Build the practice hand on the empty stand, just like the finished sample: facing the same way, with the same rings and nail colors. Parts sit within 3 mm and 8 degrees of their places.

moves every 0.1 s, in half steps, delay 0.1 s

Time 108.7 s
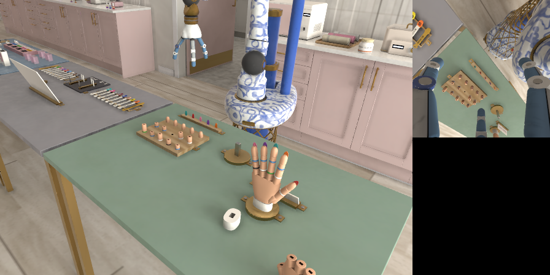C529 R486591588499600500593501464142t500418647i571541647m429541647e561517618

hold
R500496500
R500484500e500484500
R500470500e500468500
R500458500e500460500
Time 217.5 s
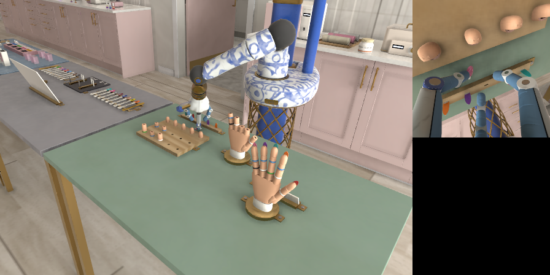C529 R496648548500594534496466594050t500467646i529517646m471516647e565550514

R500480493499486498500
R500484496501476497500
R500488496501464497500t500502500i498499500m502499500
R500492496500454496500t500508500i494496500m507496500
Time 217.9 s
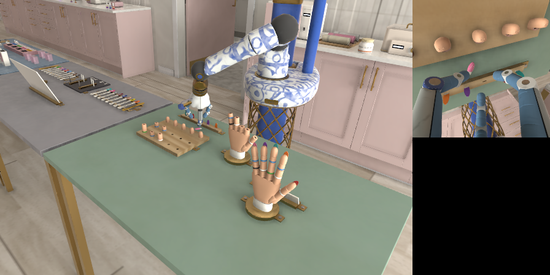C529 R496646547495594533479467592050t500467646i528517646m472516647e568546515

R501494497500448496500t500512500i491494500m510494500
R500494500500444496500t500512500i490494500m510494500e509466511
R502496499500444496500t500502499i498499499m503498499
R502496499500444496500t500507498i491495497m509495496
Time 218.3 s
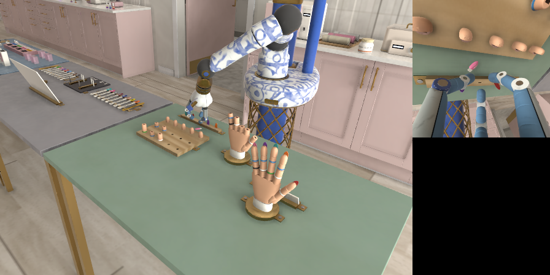C529 R496645546485595528443469576027t500479646i519511646m481511647e569538518

R500498500500444493500t500502500i497499500m503499500
R498498501500444493500t500504499i496498499m505497499
R500498500500442496500t500508497i490495496m510494496
R501498502500442496500t500499501i501501501m499500501
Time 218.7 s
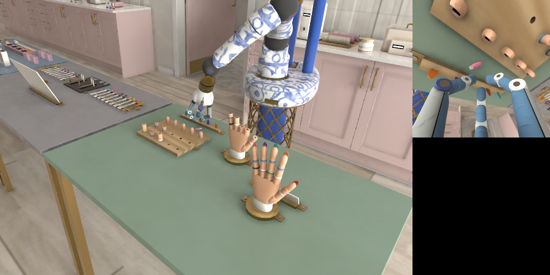C529 R495644545479596519415472544015t500484645i514508644m488507644e564527524

R501500502498444494500t500503499i495497498m504498498
R498500501500444493500t500496502i505502503m494504503
R501500502500444493500
R501502502497444492500t500497502
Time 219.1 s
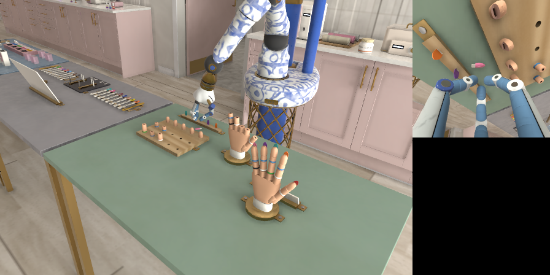C529 R495644545476597507403476499018t500483646i515508646m486509646e553516536

R500502500497444492500
R500500500498442494500
R502500499498442494500
R500500500497444492500
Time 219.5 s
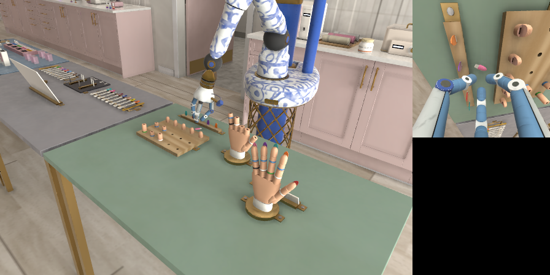C529 R495644545478598498410479463020t500482647i516509646m484509646e540509552

R499500498497444492500
R499500498497442492500
R499500498498442494500
R499500498500444496500
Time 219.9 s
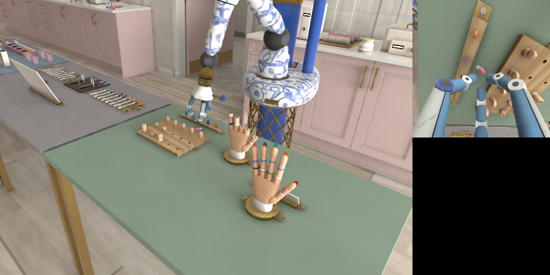C529 R495644545485598489433482428020t500482647i516509646m484509646e531508564

R499500498501444497500
R499500498502444499500e485504521
R497498499503444501500
R499498498503444501500
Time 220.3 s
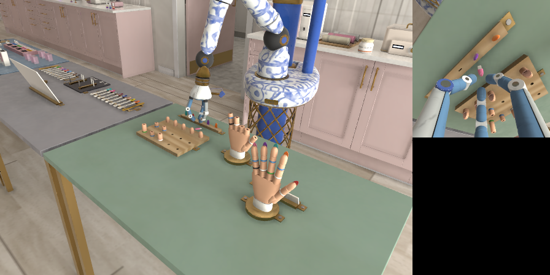C529 R494644544491599486469484406020t500482647i516509646m484509646e528509569

R499500498503442501500
R499500498504444502500
R498500497502444503500
R498500497504444502500
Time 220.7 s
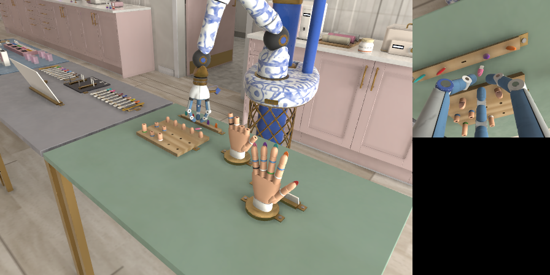C529 R494644544495599486512486402020t500482647i516509646m484509646e526509572

R499500498504444502500
R501500497504444502500
R501498497503444501500e493504504
R498498497503444501500
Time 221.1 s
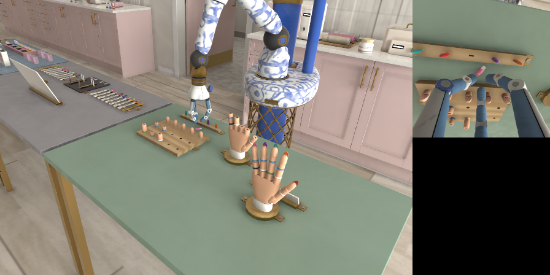C529 R494644544499599488553490416020t500482647i516509646m484509646e524510573

R498500497502442503500
R499500498502442503500
R499500498504444502500
R499502498504444502500
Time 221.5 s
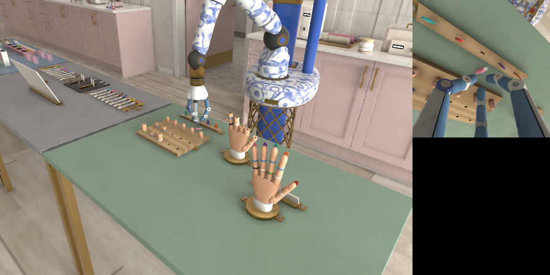C529 R493644543502600492587494451020t500482647i516509646m484509646e522512575

R501502497504444502500
R499502498504444502500
R498502497502444503500
R501502497502444503500
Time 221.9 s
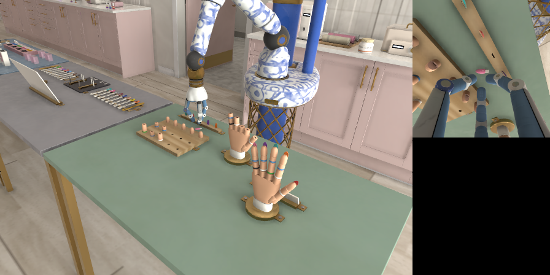C529 R493644543502600495599497486020t500482647i516509646m484509646e520513576

R501504497504446502500
R499508498504454502500
R499508498501464502500
R500508500501476502500
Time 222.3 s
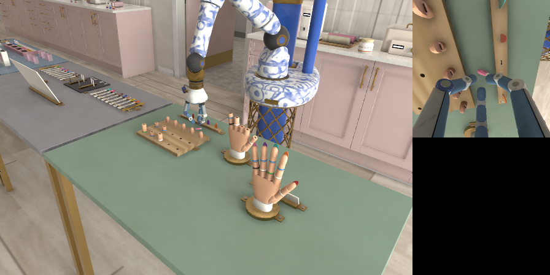C529 R493646543501600498597499524020t500482647i516509646m484509646e519515576

R501510502501486502500
R502506499
R502502499500498500500
hold
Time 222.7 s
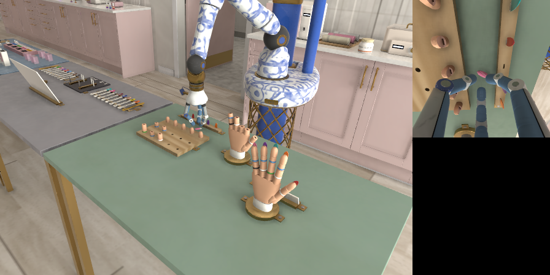C529 R493647542501600499596499528020t500482647i516509646m484509646e518516575

hold
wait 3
R495502503501502502500
R490506504
R490514504502502503500
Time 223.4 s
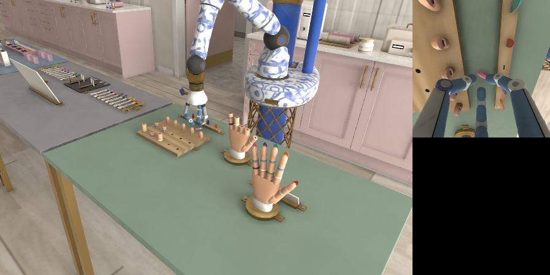C529 R492648543500600499596500527020t500482647i516509646m484509646e518516575

R492520503
R496518500
R498514501
hold
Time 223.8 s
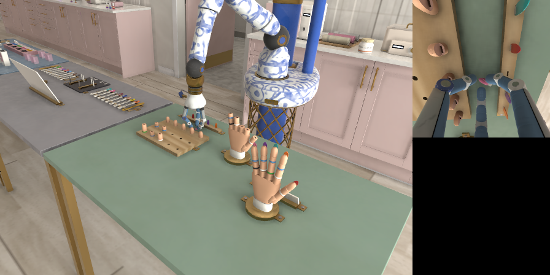C529 R491652543499600500596501527020t500482647i516509646m484509646e516519573

R500502500
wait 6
R502500499
R502502499
hold
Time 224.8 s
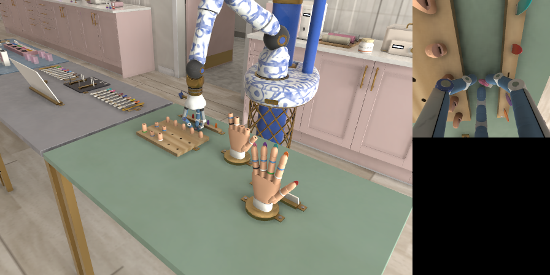C529 R491652543499600500596501527020t500482647i516509646m484509646e516519572

R500502500
hold
R500502500
hold
hold
Rt500499500
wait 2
Rt500504500i496498500m504498500
hold
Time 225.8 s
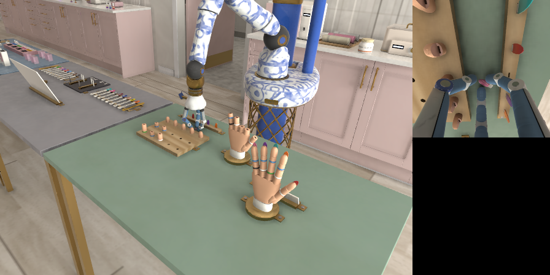C529 R491653543499600500596501527019t500482646i516509646m485509646e516519572

Rt500504500m504498500
Rt500504500i496498500m504497500
Rt500504500i496498500
Rt500504500i496498500m504497500
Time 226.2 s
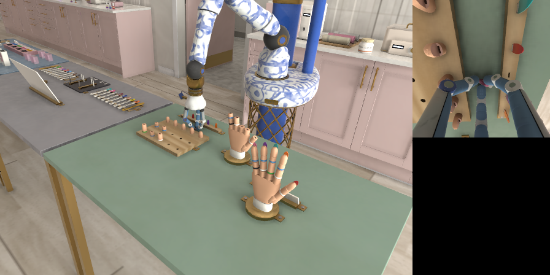C529 R491653543499600500596501527007t500489646i511506647m490506647e516519572

Rt500504500i496498500m504498500
Rt500504500i500501500m500501500
Rt500504500
Rt500504500m500501499
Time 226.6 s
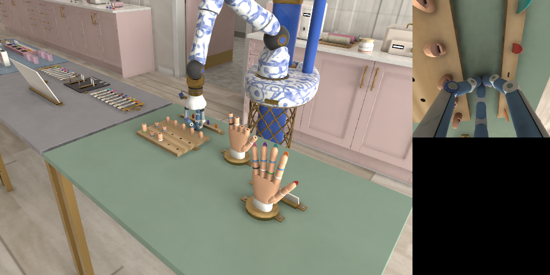C529 R491653543499600500596501527004t500493646i510506647m490506647e516519572

Rt500501499i495497498m505497498
Rt500502498i493496497m508496497
hold
hold
R500498500
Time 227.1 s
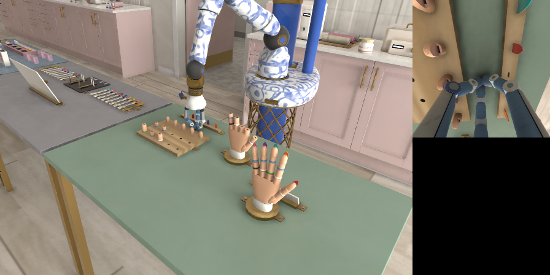C529 R491653543499600500596501527003t500494645i511504647m490505647e516519572

R500492500
R499486498
R499484498
R500484500
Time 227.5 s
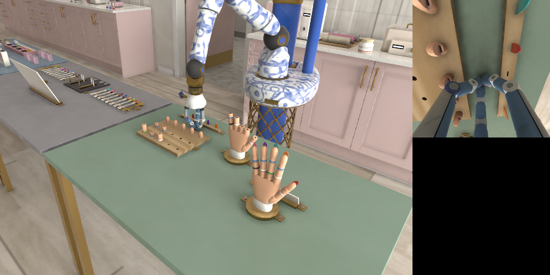C529 R491650543499600500596501527002t500494645i511504647m490504647e517518573

R500484500
R500488500
hold
hold
